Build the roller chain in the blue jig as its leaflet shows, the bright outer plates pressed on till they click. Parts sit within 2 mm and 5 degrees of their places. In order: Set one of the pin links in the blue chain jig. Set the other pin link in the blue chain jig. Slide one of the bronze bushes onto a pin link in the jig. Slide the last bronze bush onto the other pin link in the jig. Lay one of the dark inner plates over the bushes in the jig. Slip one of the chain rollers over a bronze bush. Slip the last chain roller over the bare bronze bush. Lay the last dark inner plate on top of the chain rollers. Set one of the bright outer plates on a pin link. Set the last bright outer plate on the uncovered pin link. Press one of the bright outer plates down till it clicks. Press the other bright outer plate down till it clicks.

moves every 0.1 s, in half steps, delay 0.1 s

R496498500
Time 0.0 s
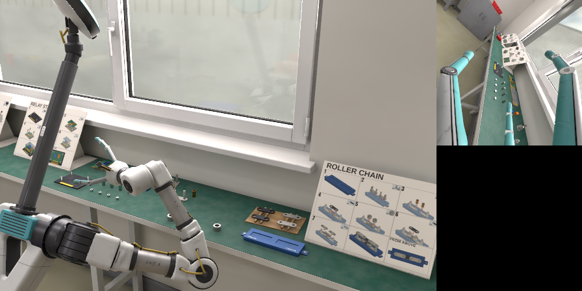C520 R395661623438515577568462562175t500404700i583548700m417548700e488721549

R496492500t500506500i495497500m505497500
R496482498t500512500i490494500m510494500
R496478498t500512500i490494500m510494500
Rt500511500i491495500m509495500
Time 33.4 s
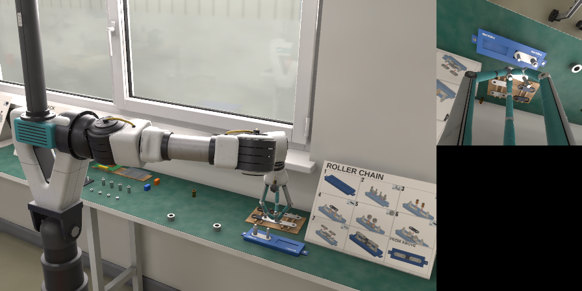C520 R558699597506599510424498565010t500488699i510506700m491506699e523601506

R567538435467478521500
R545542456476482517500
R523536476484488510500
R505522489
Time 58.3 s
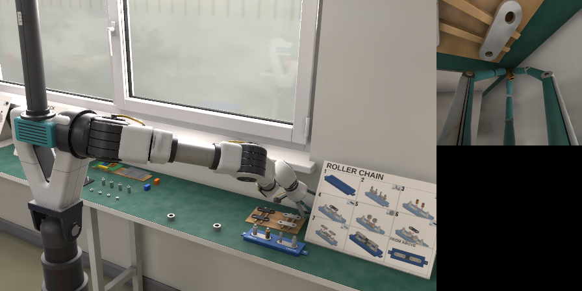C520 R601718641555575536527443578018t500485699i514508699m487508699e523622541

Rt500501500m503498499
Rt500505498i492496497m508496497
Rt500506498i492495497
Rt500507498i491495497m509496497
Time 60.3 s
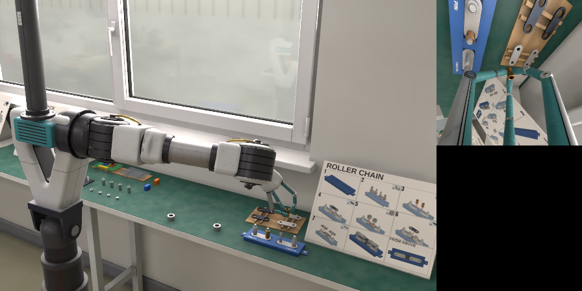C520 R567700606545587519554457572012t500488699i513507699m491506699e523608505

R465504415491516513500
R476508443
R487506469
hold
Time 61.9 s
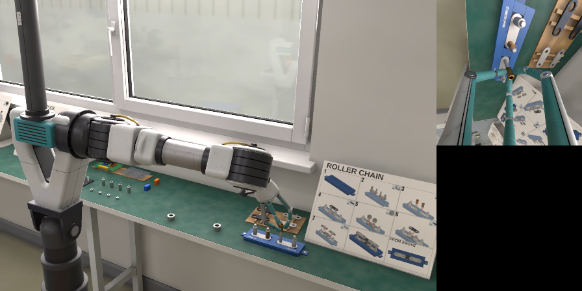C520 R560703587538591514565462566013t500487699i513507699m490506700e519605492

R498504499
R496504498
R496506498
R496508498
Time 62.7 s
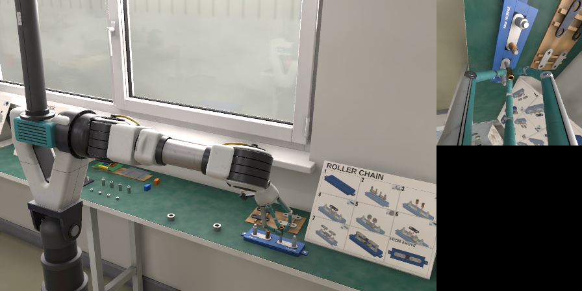C520 R560706587538591514565462566013t500487699i512506699m490506700e519606493

R496510498
R496510498
R498510499
R498510499i492497498
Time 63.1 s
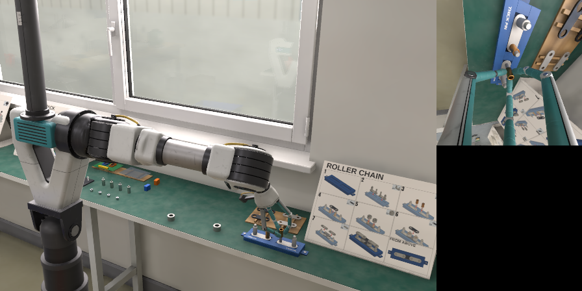C520 R560709587538591514565462566013t500487699i512507699m490506700e519606493

R498510499
R496510498
R496510498
R496510498
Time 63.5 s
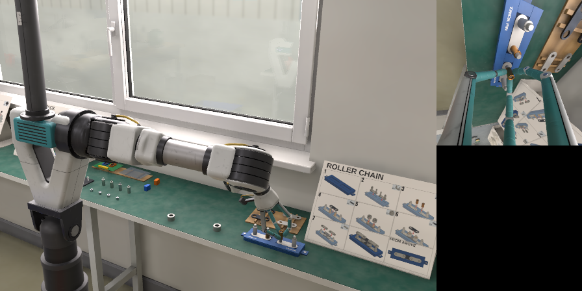C520 R560711587538591514565462566013t500487699i512507699m490506700e520607494

R498510499
R498510499
R498508499
hold
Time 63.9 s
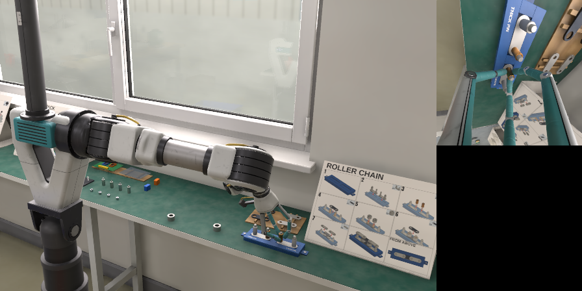C520 R560713587538591514565462566013t500487699i512507699m490506700e520607495

Ri493495497
hold
hold
Rt500502499i496498498m502499499
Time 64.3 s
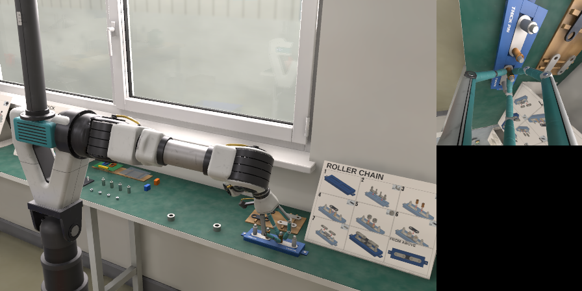C520 R560714587538591514565462566013t500487699i513507699m490506700e520607495

Rt500501500i500501500m500499500
Rt500499500i501501500m499501500
Rt500498500i501501500m498501500
Rt500497500i501501500m498502500
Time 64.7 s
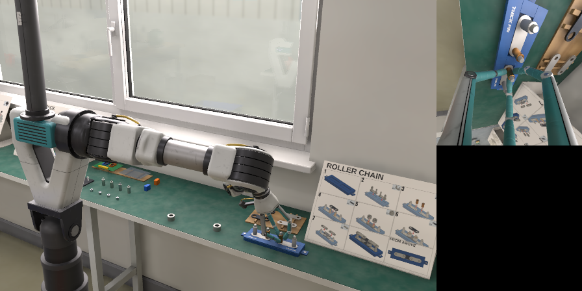C520 R560714587538591514565462566015t500487699i514508699m490507700e520607495

Rt500497500i502501500m497502500
hold
Ri501500500m497501500
Rt500499500
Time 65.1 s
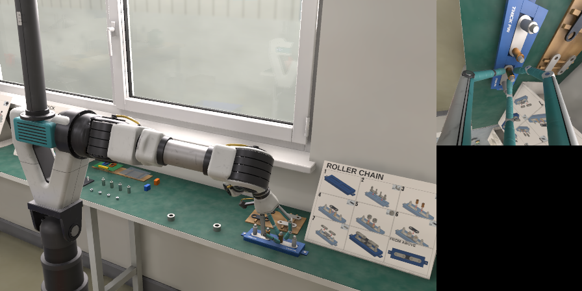C520 R560714587538591514565462566022t500483699i516509699m485509700e520607495

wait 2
R496484500t500497500i502501500m497501500
R496466500t500491500i507504500m492504500
R497440501502498501500t500487500i511507500m489506500
R495424509503496499500
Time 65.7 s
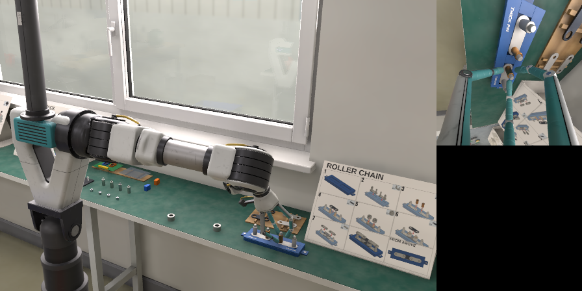C520 R559711587538591514565462566035t500476699i520512699m480512700e520607495

R488428541506490501500
R476446578509484500500
R468470610507478504500
R467486627503476508500
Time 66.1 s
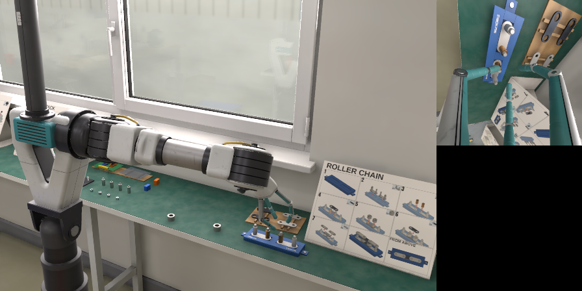C520 R557701596537591520561460568050t500469699i527516700m473515700e519605493

R466498631493476514500
R468504632485478521500e529518636
R470514624479480528500
R476522613476482530500
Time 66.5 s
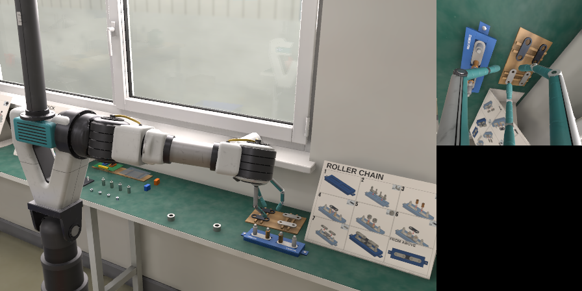C520 R551701617525595520555469578050t500469699i527516700m473515700e524609511

R480540587472482533500
R486552562473484531500
R491554536477488527500
R495544518485492517500
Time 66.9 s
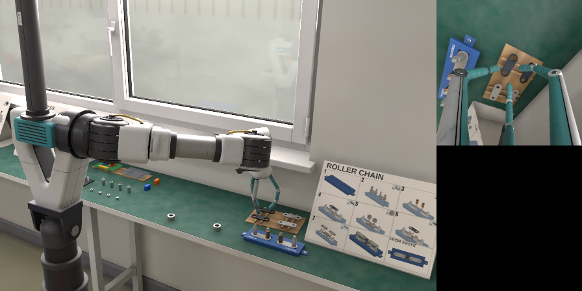C520 R547709631506600506550492586050t500469699i527516700m473515700e525612537

R497526505491496509500
hold
hold
hold
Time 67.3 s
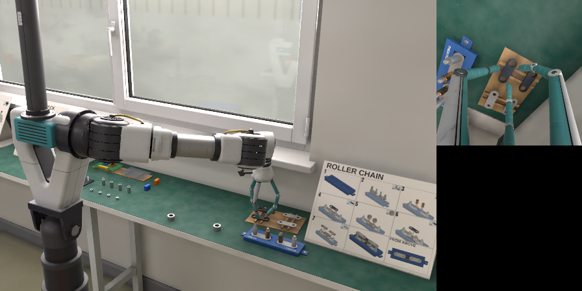C520 R546714632500600500548500588050t500469699i527516700m473515700e523615546

hold
R499506497
R500514496
R500520496
R499520497
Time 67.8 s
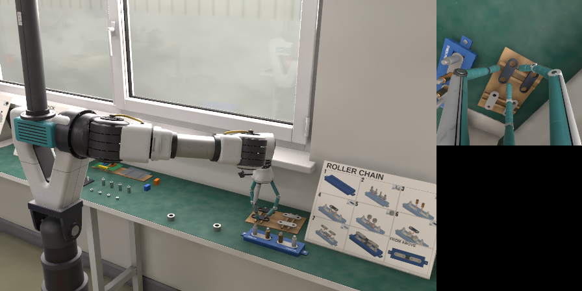C520 R547716632500600500548500588050t500469699i527516700m473515700e523615546

R498512499
hold
hold
hold
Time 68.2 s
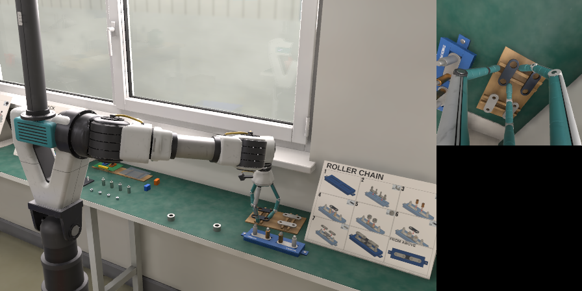C520 R547718632500600500548500588050t500469699i527516700m473515700e523617547

Rt500507501i496497500m504498500
hold
Rt500508500
Rt500506500
hold
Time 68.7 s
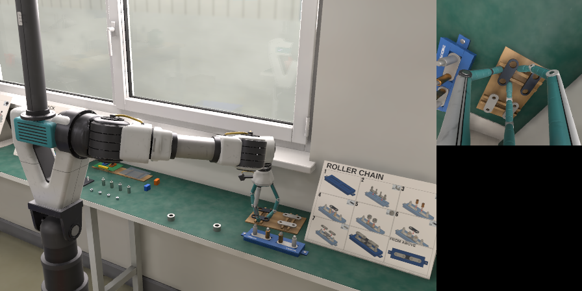C520 R547718632500600500548500588039t500477700i524514700m477514700e523617547

Rt500505499
Rt500507498i499499500m500498499
Rt500508498i498498500
Rt500508498m500496499
Ri497495499m501495499
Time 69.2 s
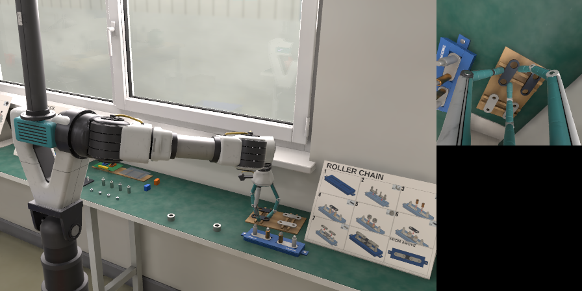C520 R547718632500600500548500588037t500480700i523515700m477515699e523617547

Ri497494499m502493499
Ri497492498m502492499
hold
hold
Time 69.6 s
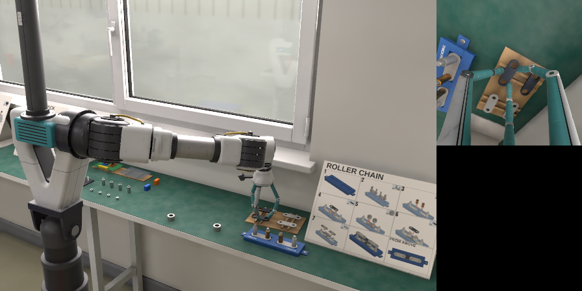C520 R547718632500600500548500588037t500480700i523515700m476514699e523617547

R498486499
R497472496
R499448493503500499500
R500430482504502497500
